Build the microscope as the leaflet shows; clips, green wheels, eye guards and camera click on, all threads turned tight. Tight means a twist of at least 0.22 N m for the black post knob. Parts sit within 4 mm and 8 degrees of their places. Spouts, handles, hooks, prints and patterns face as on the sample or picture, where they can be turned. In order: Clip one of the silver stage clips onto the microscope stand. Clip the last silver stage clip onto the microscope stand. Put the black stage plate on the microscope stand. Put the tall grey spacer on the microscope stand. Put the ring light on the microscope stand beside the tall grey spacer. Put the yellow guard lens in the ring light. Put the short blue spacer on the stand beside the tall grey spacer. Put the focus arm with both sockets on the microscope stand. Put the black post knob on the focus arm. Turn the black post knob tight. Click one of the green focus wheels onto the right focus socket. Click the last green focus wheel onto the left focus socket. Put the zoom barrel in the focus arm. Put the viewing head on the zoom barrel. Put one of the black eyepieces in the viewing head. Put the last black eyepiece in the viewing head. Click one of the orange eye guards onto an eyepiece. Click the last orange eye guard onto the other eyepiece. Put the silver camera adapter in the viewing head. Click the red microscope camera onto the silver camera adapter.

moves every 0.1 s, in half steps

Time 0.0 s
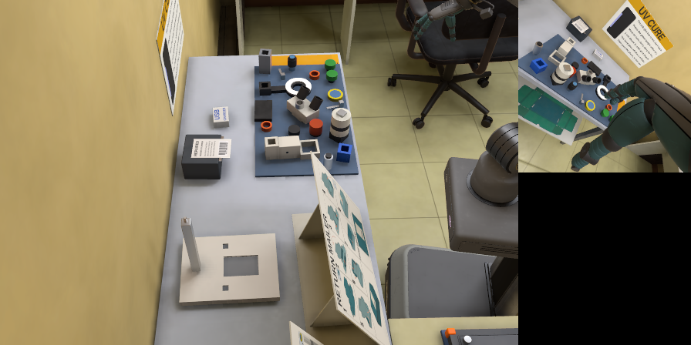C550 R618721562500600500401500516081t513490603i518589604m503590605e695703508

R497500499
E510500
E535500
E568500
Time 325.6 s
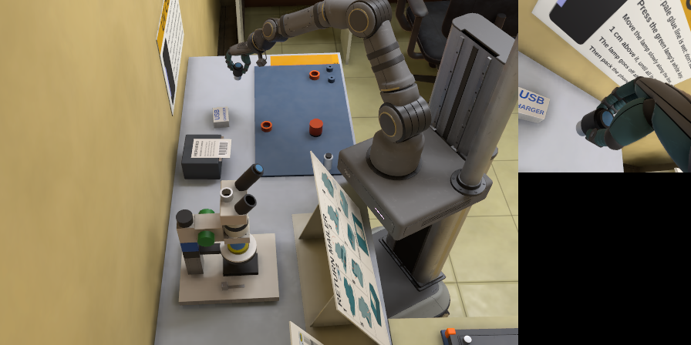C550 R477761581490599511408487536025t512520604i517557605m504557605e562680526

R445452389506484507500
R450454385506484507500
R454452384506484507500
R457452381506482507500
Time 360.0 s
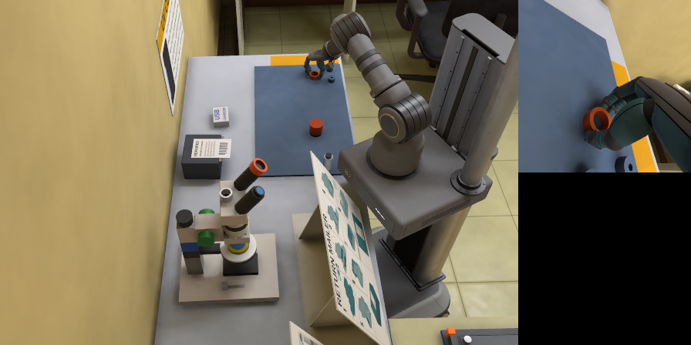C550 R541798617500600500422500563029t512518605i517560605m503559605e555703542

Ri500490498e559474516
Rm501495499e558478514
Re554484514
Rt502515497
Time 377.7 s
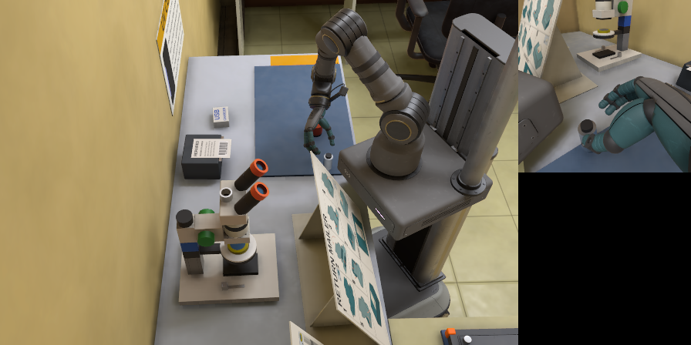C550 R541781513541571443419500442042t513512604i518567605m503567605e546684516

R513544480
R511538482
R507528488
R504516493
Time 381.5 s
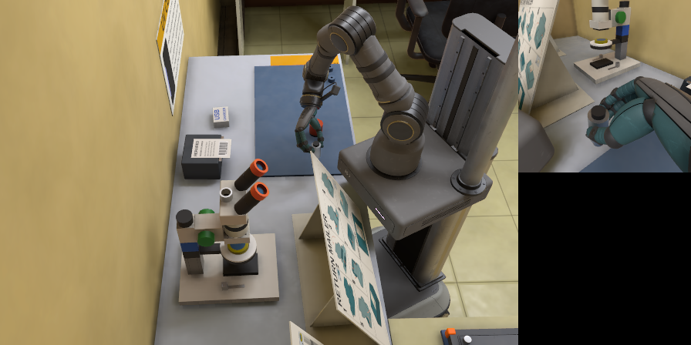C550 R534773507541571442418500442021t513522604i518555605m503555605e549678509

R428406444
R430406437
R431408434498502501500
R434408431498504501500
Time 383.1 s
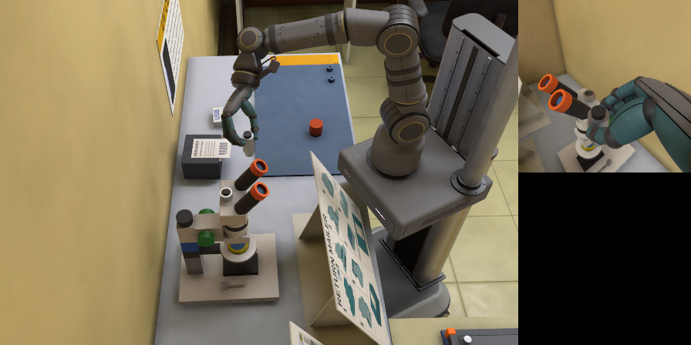C550 R489709454536572441416498446021t513522604i518555605m503555605e570666490

R451430404t500518495i499488496m501492498
R454458399498504501500
R459488400499504502500
R468514411
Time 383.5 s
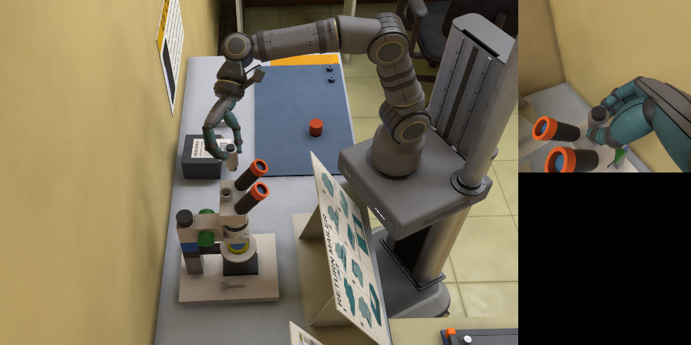C550 R480700434535572440415498447021t513522604i518555605m503555606e564668486

R476528430
R483532457
R492530479
R497520497
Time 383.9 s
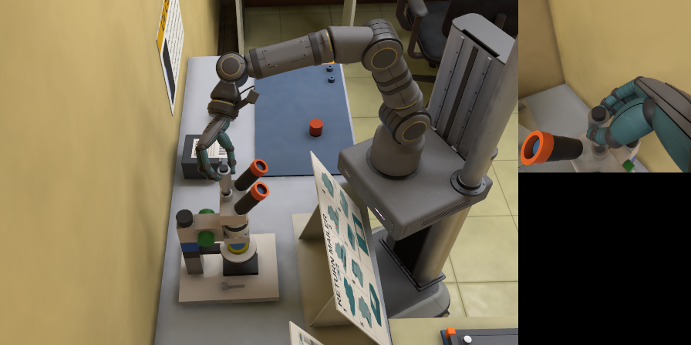C550 R478705426535572440415497448021t513522604i518555605m503555606e560670484

hold
hold
hold
Rt502519494
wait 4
R499500504498500501500
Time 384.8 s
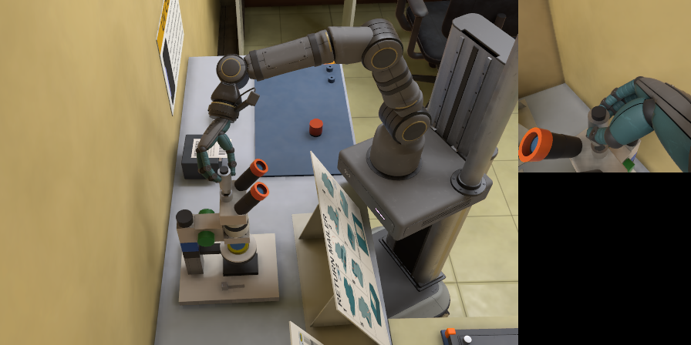C550 R478706427534572440415497448021t513522604i518555605m503555606e560669484

R500502506492502502500
R498504509489502505500
R499506511485500506500
R501506510485500506500
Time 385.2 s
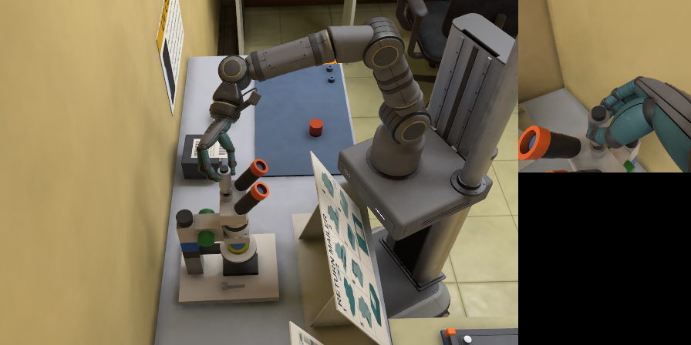C550 R478707428532570436414492449021t513522604i518555605m503555606e561669485

R501506510485500504500
R500506508488500503500
R499510504
R499510502
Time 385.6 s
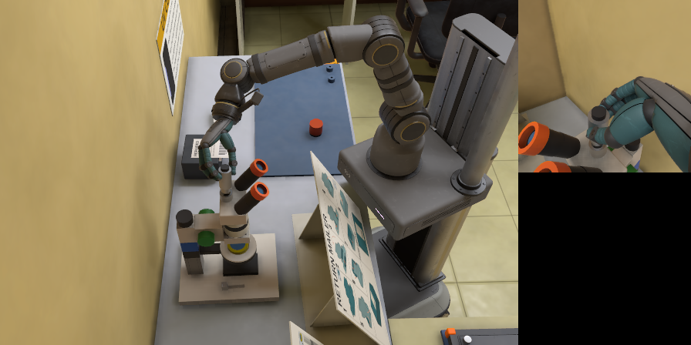C550 R478708429531565431415486449021t513522604i518555605m503555606e561669486

R502506506
R501500504506500498500
R499498498516500497500
R495498489526500495500
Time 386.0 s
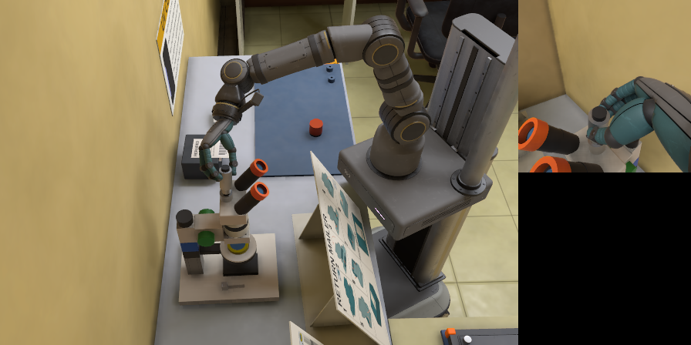C550 R478709429531567433415488449021t513522604i518555605m503555606e561669485

R496500487529500494500
R496502487525500493500
R497504490515500496500
R497508497
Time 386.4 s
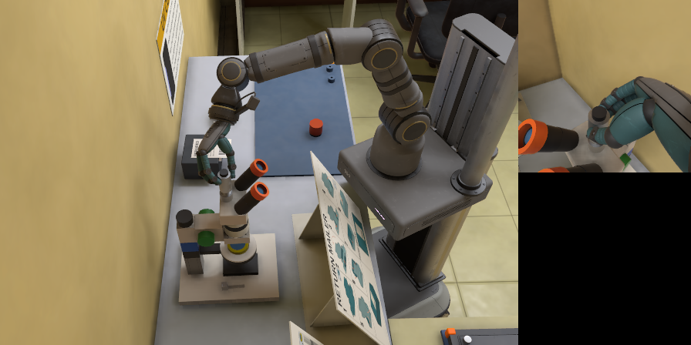C550 R477709427534575443415499448021t513522604i518555605m503555606e559670483

R499510498t503519494
R500512500
R500512500
R500510500
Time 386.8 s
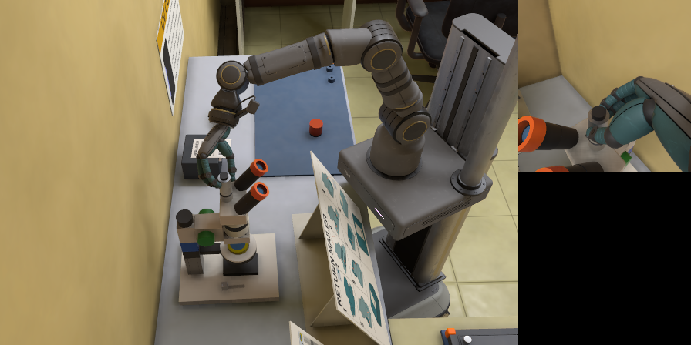C550 R477712427534576444415500448021t513522604i518555605m503555606e559670483

R500506500
hold
hold
Rt501512497i499493498m500495498
R498500501t500503500i500498500m500499500
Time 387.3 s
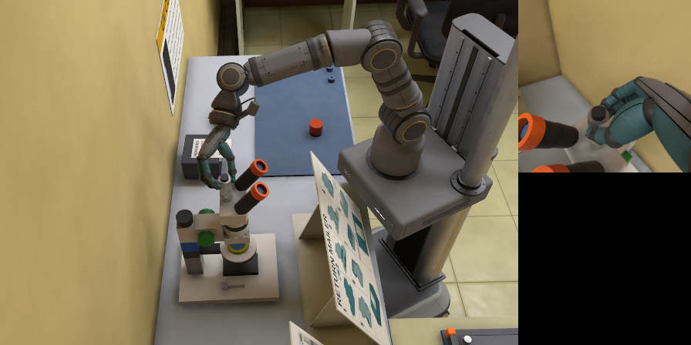C550 R477712427534576444415500448021t513522605i518555605m503555606e559670483

Rt500499500i500501500m500501500
Rt500499500i500501500m500502500
Rt500499500i500502500m500502500
Rt500498500i500503500m500503500
Rt500494500i500507500m500508500
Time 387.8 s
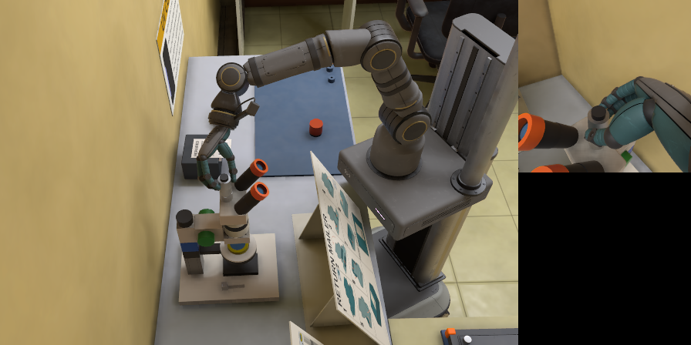C550 R477713427534576444415500448027t513519605i518558605m503559606e559670483

Rm500507499
hold
Rm500501499
Rt499500500
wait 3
R496484507
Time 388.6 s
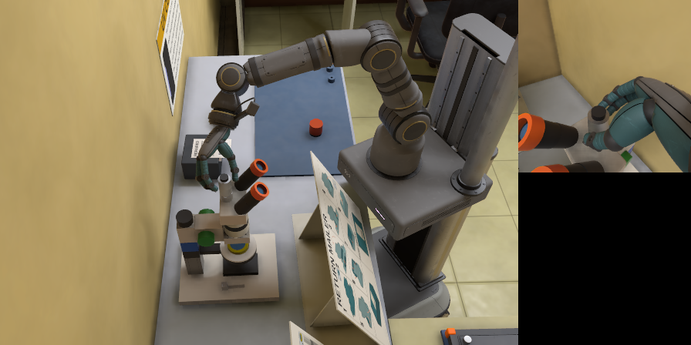C550 R477713427534576444415500448037t513514605i518564605m503564605e559670483

R492470515
R490464524
R492472531502500501500
R497494553505500503500
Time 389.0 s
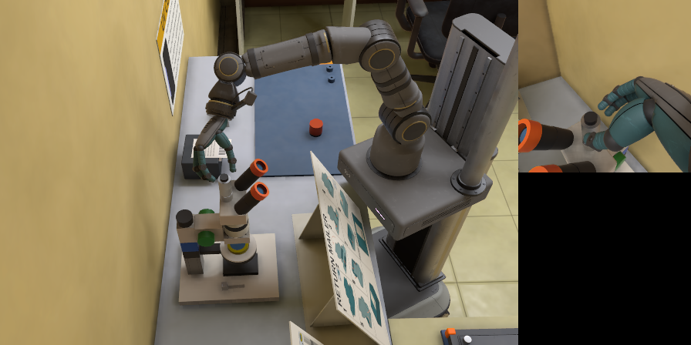C550 R476707430534576445415500448037t512514605i518564605m503564605e559670484

R503518574507500504500t500498499i500503500m500502500
R509540595510500505500t500492499i500508500m500508500
R515550608512500507500t500490500i500510500m500510500
R520556613515498508500
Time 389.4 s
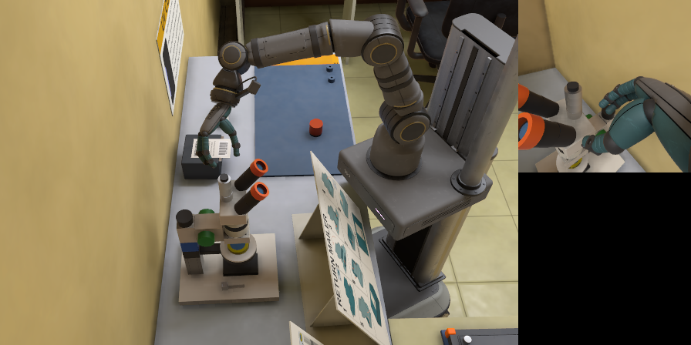C550 R477713446531580449414500448049t512509604i518570605m503570605e562668487

R524558614515498508500
R528558613515498508500
R530558612515500508500
R534560611515500508500
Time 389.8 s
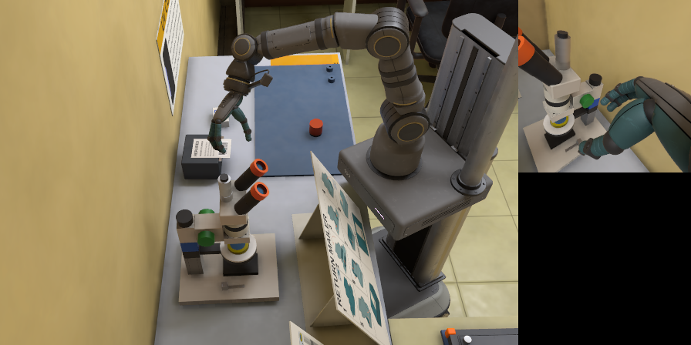C550 R482724466526586456415500448058t512504605i518574605m503574605e566667491

R538560610515500508500
R541560607515498508500
R545558606515498508500
R548560603514498506500
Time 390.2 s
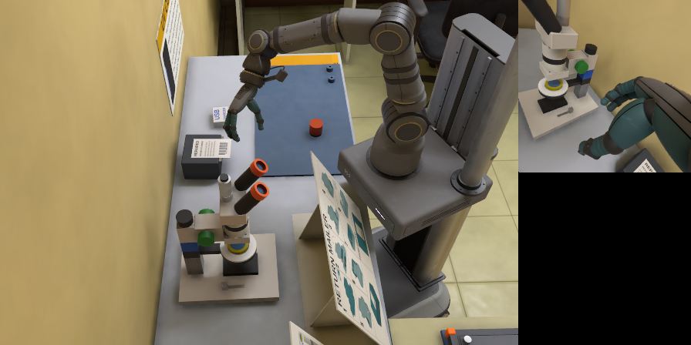C550 R488733484522590463415499447058t512504605i518574605m503574605e568666494

R550560602514500506500
R554562601515500508500
R557562598517500508500
R563562594517498508500
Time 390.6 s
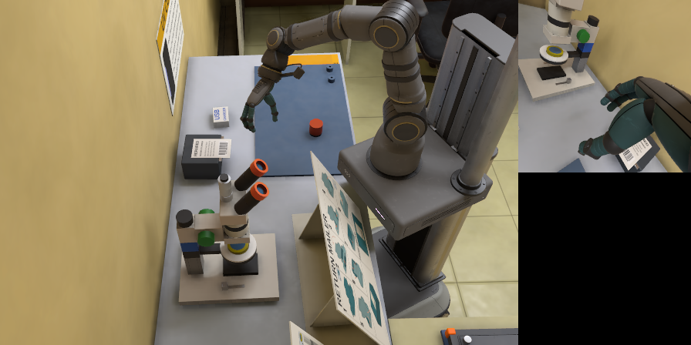C550 R499746505517595472415499447058t512504605i518574605m503574605e569666496

R564562592517498508500
R566564591515500508500
R569564588515500508500
R572566585515500508500
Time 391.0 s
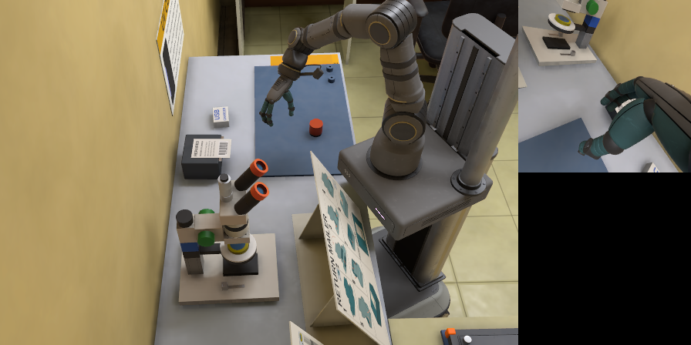C550 R509756520512597480415500447058t512504605i518574605m503574605e568667500

R574566583517498510500
R575566580517498510500
R578568577517498508500
R577566572515500508500
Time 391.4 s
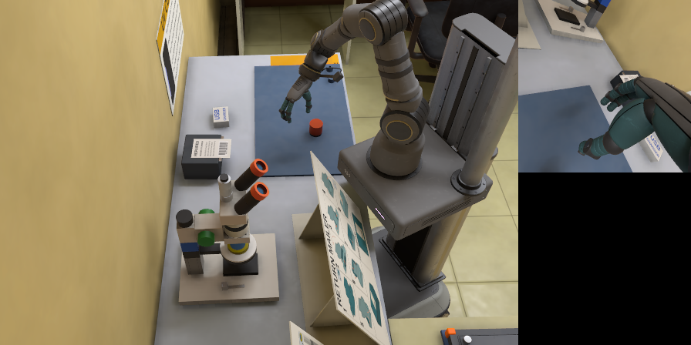C550 R524770537505599491416500446058t512504605i518574605m503574605e564669506

R575564564515500508500e472526546
R563558553514500506500
R551550539512500505500
R530542525
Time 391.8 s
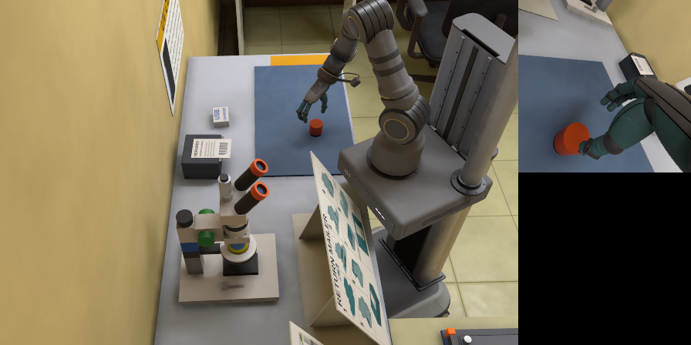C550 R535780546501600498416500446058t512504605i518574605m503574605e560674514

R513534511
hold
R498508499
hold
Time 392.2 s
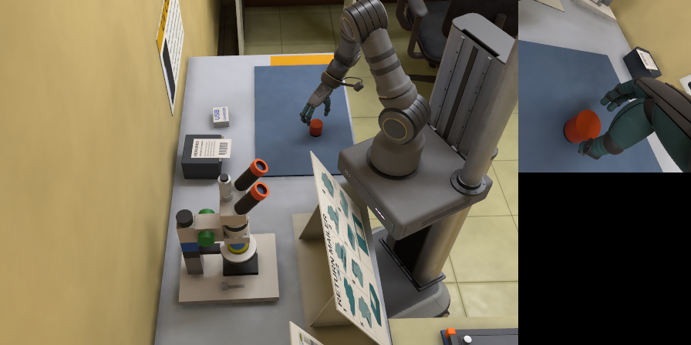C550 R538785549500600500416500446058t512504605i518574605m503574605e558676518

hold
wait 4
R497500497
hold
hold
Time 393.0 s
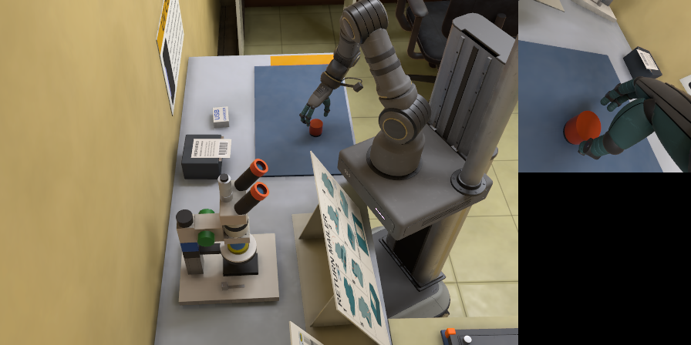C550 R538785548500600500416500446058t512504605i518574605m503574605e558676517

hold
R500512500
R500524500501498502500
R500534500
R500534500
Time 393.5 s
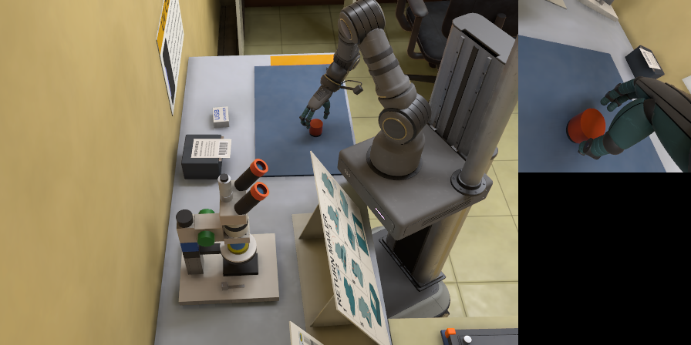C550 R538788549500600500416500446058t512504605i518574605m503574605e556678520

R499530498
R499522498
R499512498
hold
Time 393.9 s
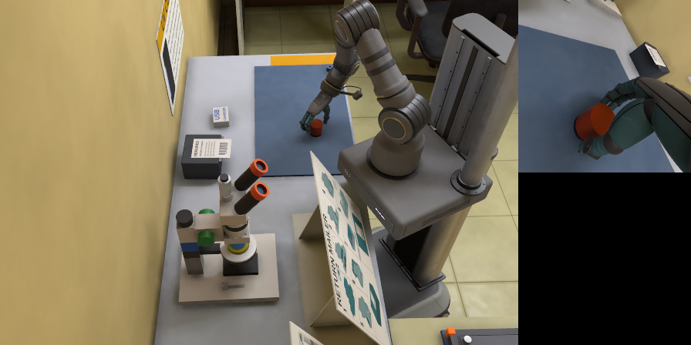C550 R538793548499600500416500446058t512504605i518574605m503574605e554681522

hold
Rt500502500i500497500m500497500
Rt500504500i500495500m500495500
Ri500495500
Rt500504500i500495500m500495500
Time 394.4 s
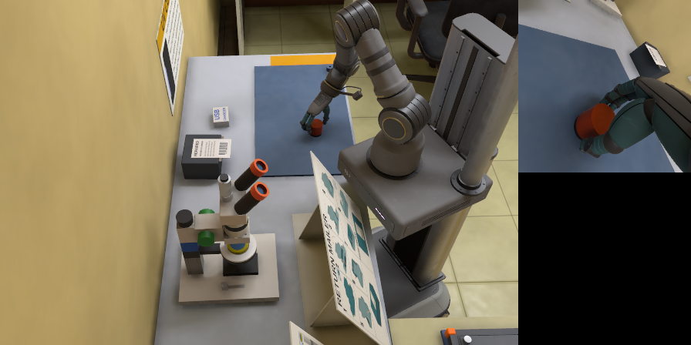C550 R538793548499600500416500446050t513507605i518569605m503570605e554681522

Rt500504500i500495500m500495500
Rt500504500i500495500m500495500
Rt500504500i500495500m500495500
Rt500504500i500495500m500495500
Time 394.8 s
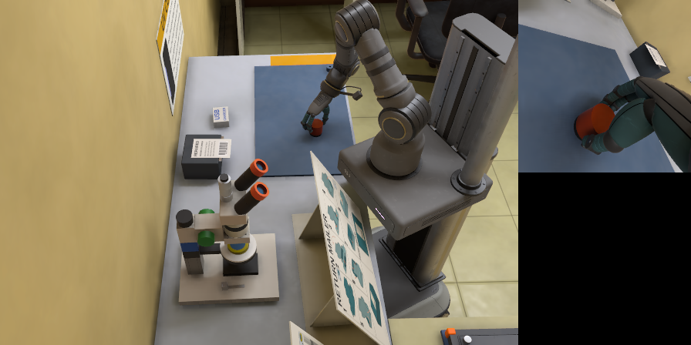C550 R538793548499600500416500446040t513511605i518564605m503564605e554681522

Rt500504500i500498500m500496500
Rt500499500i500501500m500495500
Rt500505500i500497500m500499500
Rt501514498i500491499m500497499
Rt501521495i500487497m500496498
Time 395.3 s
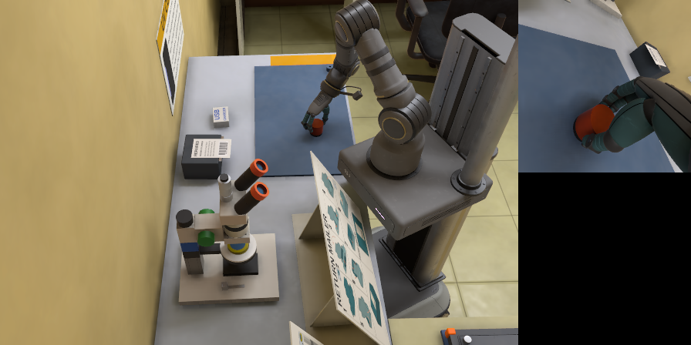C550 R538793548499600500416500446038t513512605i518563605m503562605e554681522

Rt501520496m500495498
Rt501521495i499486496m501492498
Rt501516497i499488498m501493499
Ri499489498
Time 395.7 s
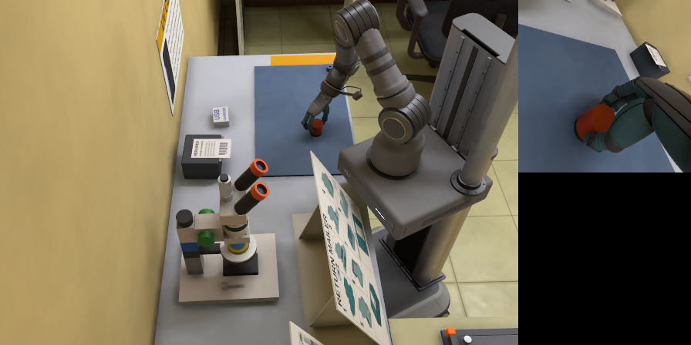C550 R538793548499600500416500446036t512514604i518562605m504562605e554681522

Rt502516497
hold
hold
R498484501
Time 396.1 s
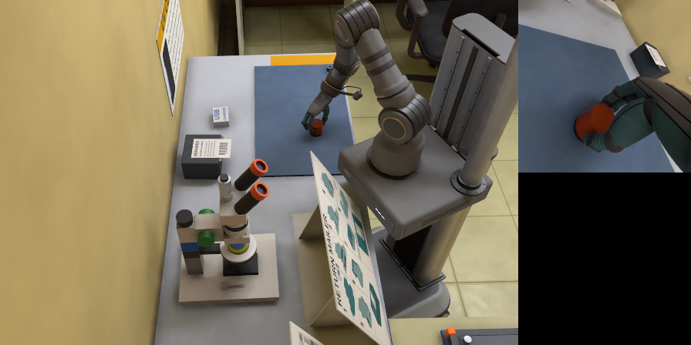C550 R538793548499600500416500446036t513514604i518562605m504562605e554681522

R496466499
R480450497
R464442490
R440432478t501519496i499487497m500493498
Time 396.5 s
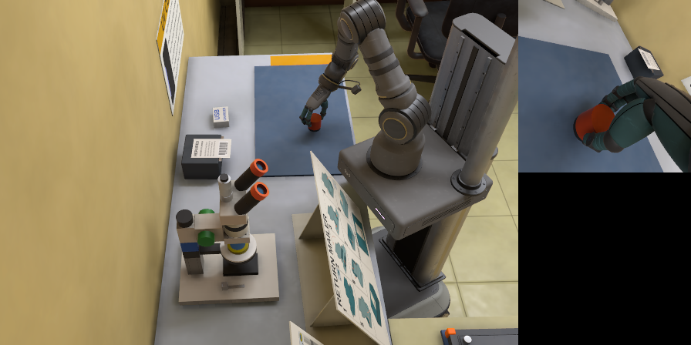C550 R535786548499600500416500446036t513514604i518562605m504562605e557677518

R425424463t501521496i499486497m500492498
R417420451t502523494i499485496m500491497
R417420443
R419420436
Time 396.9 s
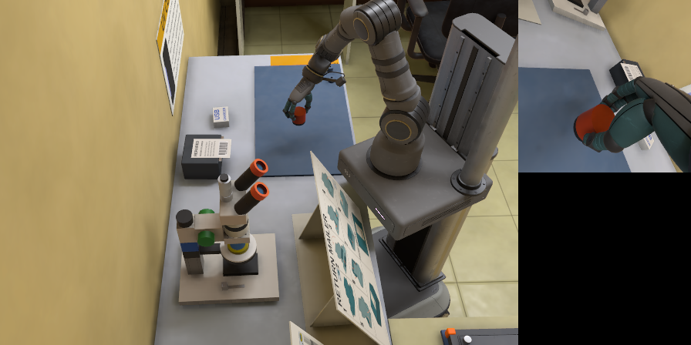C550 R524774542500600500416500446035t513514604i518561605m503561605e563670506

R422420431
R428422425
R435422419
R443424410
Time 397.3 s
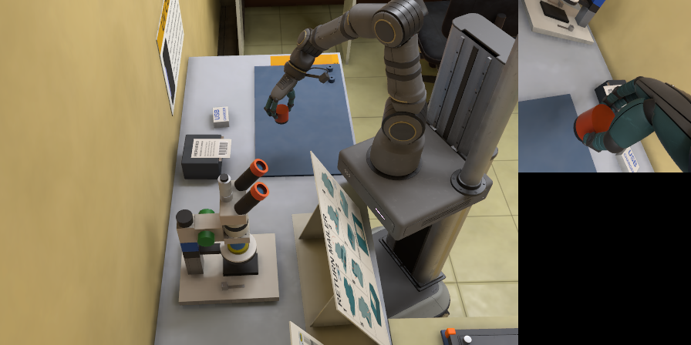C550 R510760529500600500416500446035t513514604i518561605m503561605e573665498

R450426404
R455428403
R457428402
R459428400499500502500
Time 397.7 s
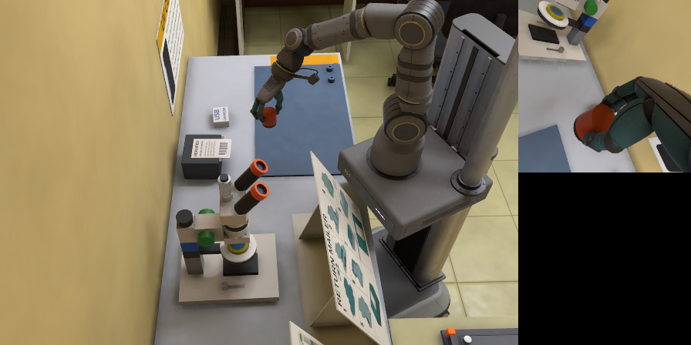C550 R500745510500600501416500446035t513514604i518561605m503561605e583664494

R459428400
R460428399
R460428399
R460428399
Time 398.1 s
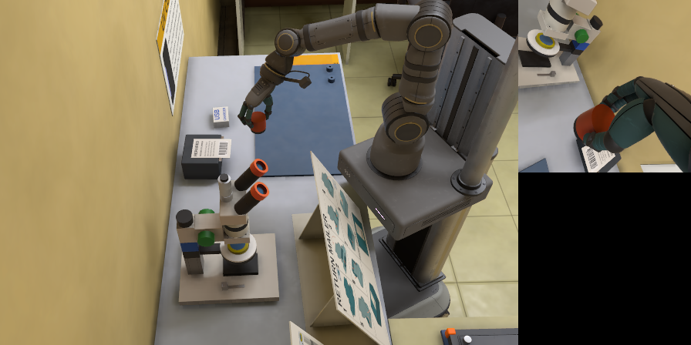C550 R494733494499600500416499445035t513514604i518561605m503561605e587664492

R460428399
R460428399
R462428398
R466428397
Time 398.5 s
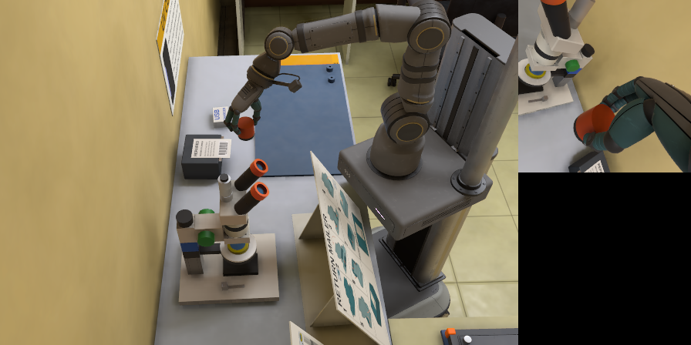C550 R486719474499600500416499446035t513514604i518561605m503561605e585664491

R470428396t501523495
R472428396
R474428395
R478430394
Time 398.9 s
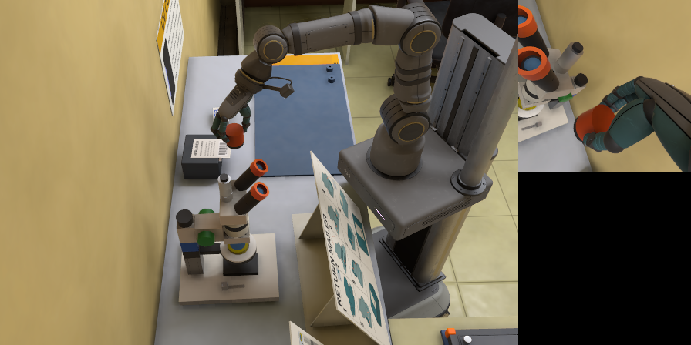C550 R481706455499600500416499446035t513514604i518561605m503561605e578664489

R482432393
R485436396
R488446401
R492472413499500502500
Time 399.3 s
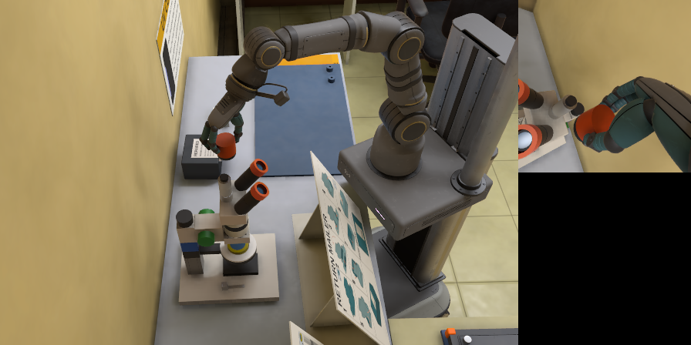C550 R479694436499600500416499446035t513514604i518561605m503561605e568666484

R495498426
R497518453
R498524478
R499518496
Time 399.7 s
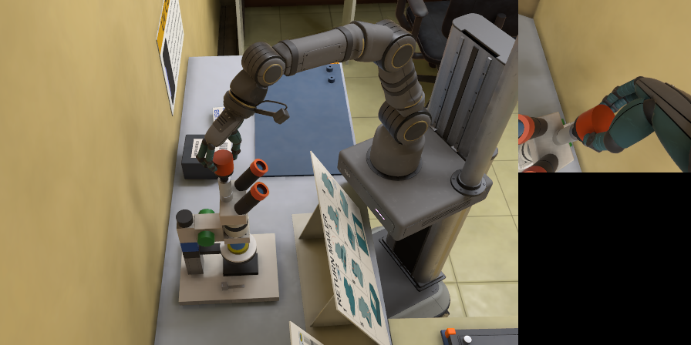C550 R478696426498600500416498446035t513514604i518561605m503561605e565668481

R499508502
hold
R499500502
hold
hold
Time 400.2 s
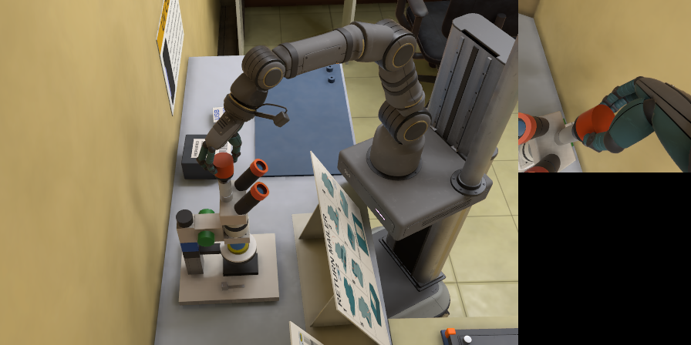C550 R478697426498600500416498446035t513514604i518561605m503561605e565668481

hold
hold
R499498502
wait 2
R499500504498500499500
R500504506489500499500
R499506511483500499500
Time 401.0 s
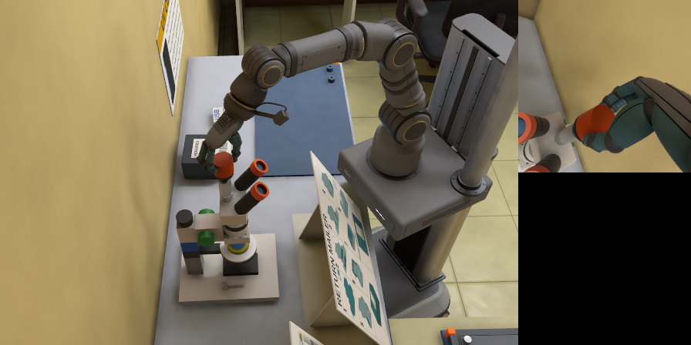C550 R478697426498600498416497446035t513514604i518561605m503561605e566668482

R499504511479500500500
R497504511479500500500
R497504511479500500500
R497508511483502499500
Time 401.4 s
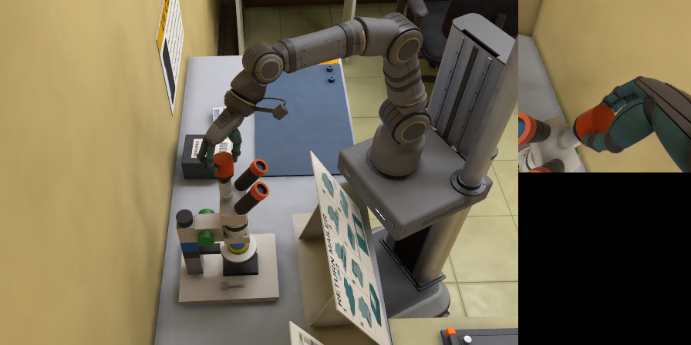C550 R478698428498599484416490447035t512514604i518561605m503561605e569666484

R498508507
R500508500
R498504494
R500502492506500500500
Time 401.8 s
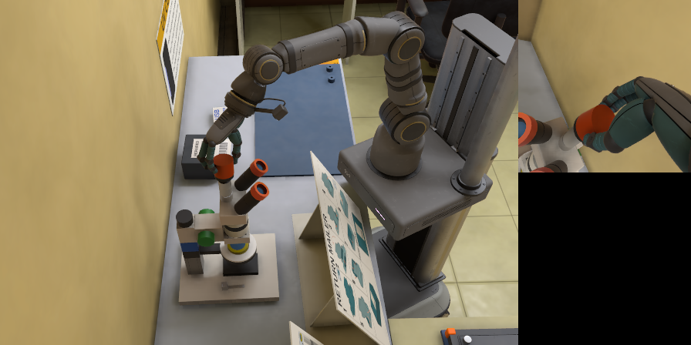C550 R478699428499598481416489447035t512513604i518561605m503561605e570666485

R499502490517500501500
R501502487527500500500
R499502488532500501500
R500502492525500501500
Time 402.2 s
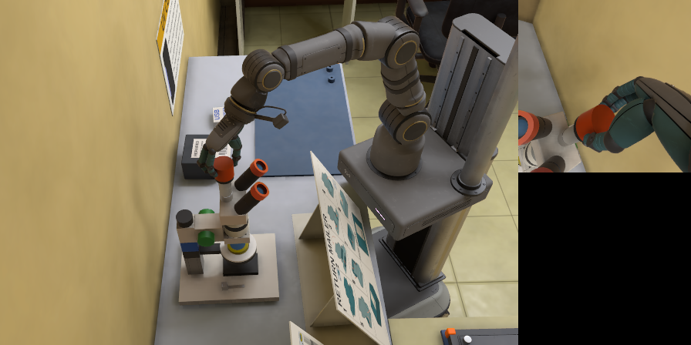C550 R478700426498600494416496446035t512513604i518561605m503561605e567667483

R499506498515500502500
hold
R499504502
hold
hold
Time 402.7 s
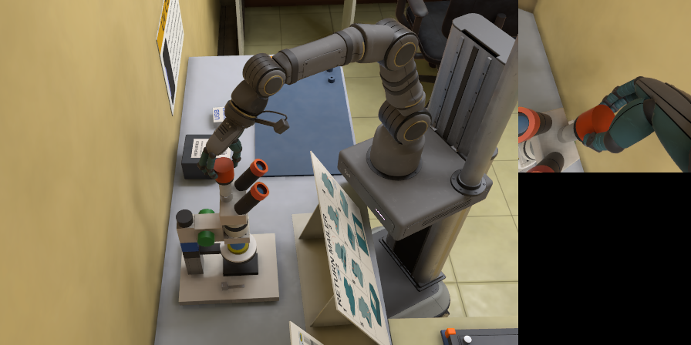C550 R478701426497600501416498446035t512513604i518561605m503561605e566667481

R499504502t502525494i500484496m500491497
R499508502t502526494
R499510502
R498514501
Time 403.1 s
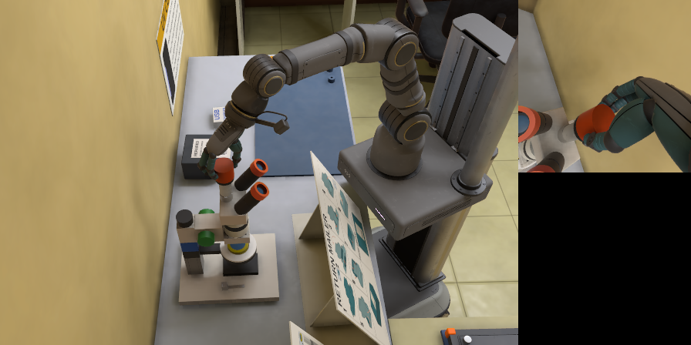C550 R478701426497600501416498446035t512514604i518561605m503561605e566667482

R498518501
R498522501
hold
hold
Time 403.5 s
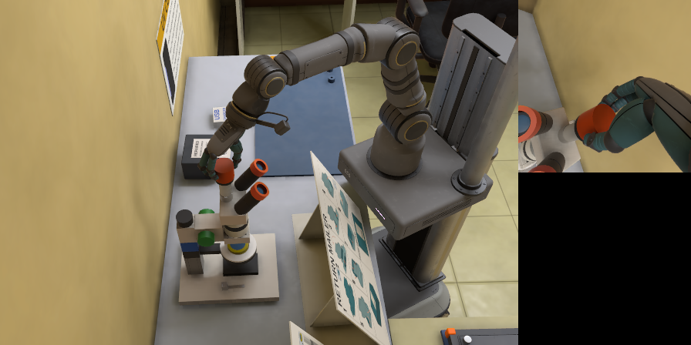C550 R478702426496600500416497446035t512514604i518561605m503561605e566667482

hold
R498524501t504535488i498477493m501488497
R496528501t504538486i498476491m501487496
R496530501
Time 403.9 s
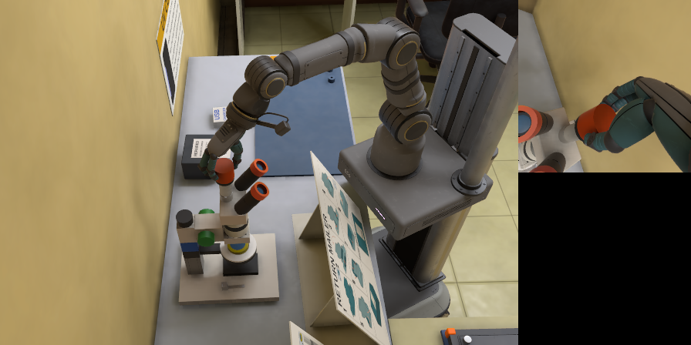C550 R478702426496600500416497446034t512515604i517561605m503561605e567667482

R496532501i500475491
hold
R496532501
R496532501i499475492
